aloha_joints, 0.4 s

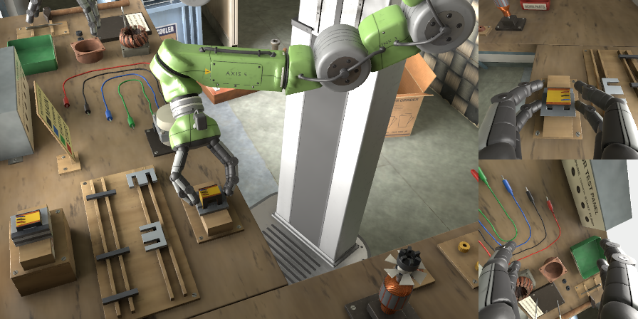R joints 42 -29 88 66 122 151 119, 390 -454 174, 19 -8 -98, 73 -65 20, 126, tips 18 -74 147, 18 74 147, -18 74 147, -18 -74 147. L joints -43 -34 81 46 80 140 -40, 407 127 58, 25 70 -67, 94 -34 -1, 48, tips 18 32 146, 18 -32 147, -18 -34 147, -18 34 147. Torso joints 739. Base. Camera 756 615 695, -48 -56 -68, -76 65 0
[-0.747, -0.600, 1.422, 0.799, 1.397, 2.448, -0.706, 0.38, 0.018, 0.032, 0.146, 0.018, -0.032, 0.147, -0.018, -0.034, 0.147, -0.018, 0.034, 0.147, 0.737, -0.506, 1.543, 1.151, 2.130, 2.633, 2.073, 1.00, 0.018, -0.074, 0.147, 0.018, 0.074, 0.147, -0.018, 0.074, 0.147, -0.018, -0.074, 0.147, 0.739, 0.000, 0.000, 0.000]

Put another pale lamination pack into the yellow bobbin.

[-0.738, -0.598, 1.410, 0.808, 1.407, 2.431, -0.699, 0.38, 0.018, 0.032, 0.146, 0.018, -0.032, 0.147, -0.018, -0.018, 0.144, -0.018, 0.017, 0.144, 0.736, -0.505, 1.542, 1.150, 2.130, 2.632, 2.074, 1.00, 0.018, -0.074, 0.147, 0.018, 0.074, 0.147, -0.018, 0.074, 0.147, -0.018, -0.074, 0.147, 0.739, 0.000, 0.000, 0.000]
